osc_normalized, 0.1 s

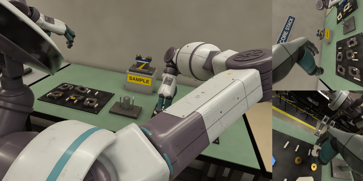R 712 -234 924, -1 -1 -100, -99 10 1, 51, tips 22 20 153, 33 92 155, 9 92 154. L 683 297 1144, 50 27 -82, -65 74 -15, 68, tips 22 -14 153, 30 -102 155, 6 -102 155. Base. Camera -98 -341 1412, 86 27 -44, 34 -94 9

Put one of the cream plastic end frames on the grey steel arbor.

[0.004, 0.022, 0.024, -0.002, 0.000, -0.117, 0.39, 0.000, 0.000, 0.000, 0.000, 0.000, 0.000, 0.000, 0.000, 0.000, 0.000, 0.000, 0.000, 0.000, 0.000, 0.000, -0.14, 0.000, 0.000, 0.000, 0.000, 0.000, 0.000, 0.000, 0.000, 0.000, 0.000, 0.000, 0.000]
